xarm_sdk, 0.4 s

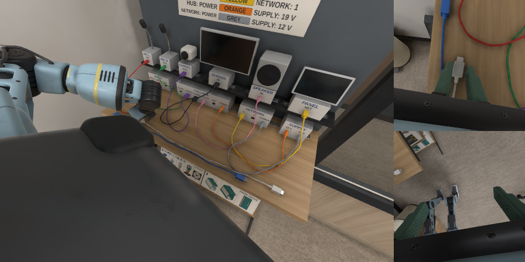R 433 -276 306, 0 0 -100, 0 -100 0, 110. L 352 562 30, -6 57 -82, 99 11 1, 22. Base. Head 44 50. Camera 175 54 511, 46 45 -77, 70 -71 0
right.set_servo_cartesian([433.2, -276.0, 306.4, -180.0, 0.0, 0.0])
right.set_gripper_position(850)
left.set_servo_cartesian([351.7, 561.6, 29.9, 179.6, -34.9, 96.3])
left.set_gripper_position(170)
base.move(0.0, 0.0, 0.0)
head.move(44.4, 50.0)

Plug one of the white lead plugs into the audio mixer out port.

right.set_servo_cartesian([433.0, -275.9, 306.5, -180.0, 0.0, 0.0])
left.set_servo_cartesian([351.7, 561.3, 16.3, 179.6, -34.8, 96.3])
base.move(0.1, 0.0, 0.0)
head.move(44.3, 50.0)
